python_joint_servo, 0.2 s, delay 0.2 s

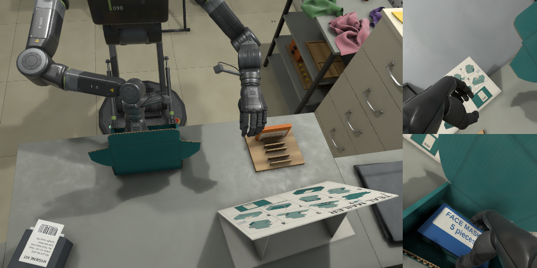R joints 76 16 -84 88 36 -80 76, 557 2 831, 0 0 -100, 100 -3 0, 79, tips 15 -1 125, 21 92 125, 4 94 125, -12 93 122, -28 91 109. L joints 34 43 -9 107 37 -58 16, 600 324 977, 51 -8 -86, -85 8 -51, 30, tips 15 -24 124, 21 -69 125, 4 -70 125, -13 -70 122, -27 -71 110. Torso joints 255. Base. Camera 1074 31 1800, -49 16 -86, 16 98 9
right.servo_j([1.322, 0.272, -1.469, 1.537, 0.633, -1.396, 1.330])
right.gripper.move(0.079)
right.move_thumb(0.015, -0.001, 0.125)
right.move_index(0.021, 0.092, 0.125)
right.move_middle(0.004, 0.094, 0.125)
right.move_ring(-0.012, 0.093, 0.122)
right.move_little(-0.028, 0.091, 0.109)
left.servo_j([0.591, 0.748, -0.162, 1.869, 0.638, -1.013, 0.284])
left.gripper.move(0.030)
left.move_thumb(0.015, -0.024, 0.124)
left.move_index(0.021, -0.069, 0.125)
left.move_middle(0.004, -0.070, 0.125)
left.move_ring(-0.013, -0.070, 0.122)
left.move_little(-0.027, -0.071, 0.110)
torso.move(0.255)
base.move(0.000, 0.000, 0.000)

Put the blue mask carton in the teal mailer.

right.servo_j([1.321, 0.273, -1.468, 1.537, 0.636, -1.395, 1.330])
right.gripper.move(0.064)
right.move_thumb(0.015, 0.019, 0.127)
right.move_index(0.021, 0.078, 0.125)
right.move_middle(0.003, 0.092, 0.125)
right.move_ring(-0.012, 0.090, 0.122)
right.move_little(-0.028, 0.092, 0.108)
left.servo_j([0.721, 0.859, -0.175, 1.698, 0.780, -1.247, 0.223])
left.move_thumb(0.014, -0.024, 0.124)
left.move_ring(-0.013, -0.071, 0.121)
left.move_little(-0.027, -0.072, 0.110)
